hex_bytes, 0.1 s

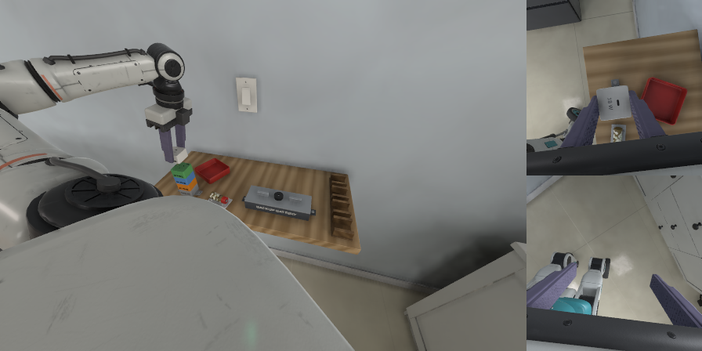R 316 253 -142, 0 100 0, 58 0 -82, 128. L -282 309 478, -25 97 6, 25 0 97, 49. Base. Head 55 40. Camera 482, 0 64 77, 100 0 0

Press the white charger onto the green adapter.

8008008008008008000007F680A82F7E0807815B2E800800800800800
